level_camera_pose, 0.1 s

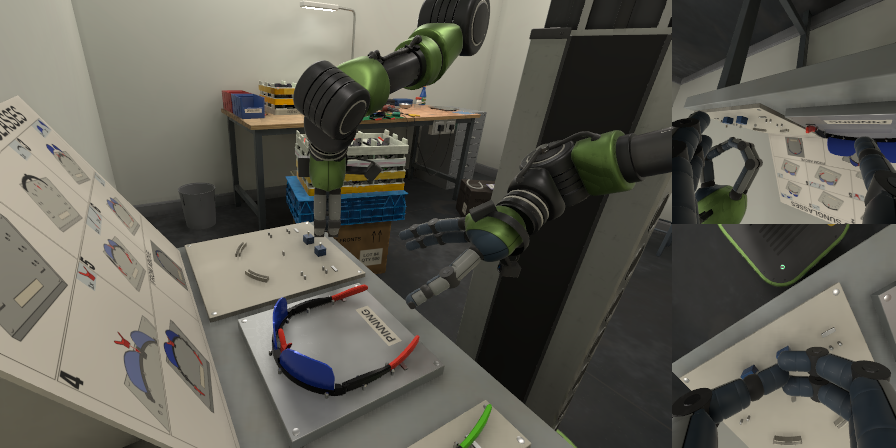R -7 271 537, 0 100 0, 6 0 -100, 0, tips 0 -5 129, 12 4 130, -12 5 130. L 125 265 432, -81 57 14, -13 6 -99, 126, tips 0 75 145, 12 -74 147, -12 -74 147. Base. Camera 313, 2 43 90, 100 -4 0
R498568384500600500506500400000t500500500i500500500m500500500 L531566358419557514487506401126t500500500i500500500m500500500 B500500500

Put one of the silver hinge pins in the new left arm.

Rt500497500i500503500m500503500
